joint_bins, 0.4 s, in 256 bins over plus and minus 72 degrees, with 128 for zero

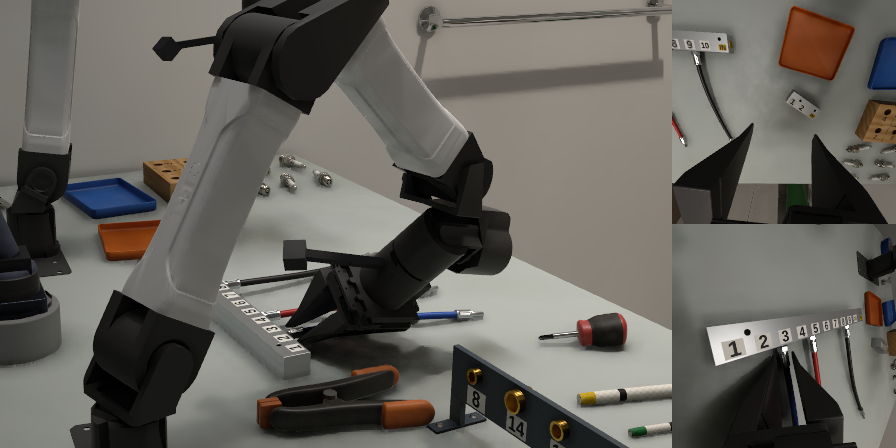R joints 19 30 106 59 48 -1, 281 -103 819, -39 58 -72, -9 75 65, 20. L joints 12 7 89 84 91 10, 311 242 955, 0 2 -100, 4 100 2, 75. Camera -97 -1124 1278, 36 88 -30, 93 -37 2

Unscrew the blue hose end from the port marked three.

141 127 118 137 160 156 85 128 128 128 128 128 128 255
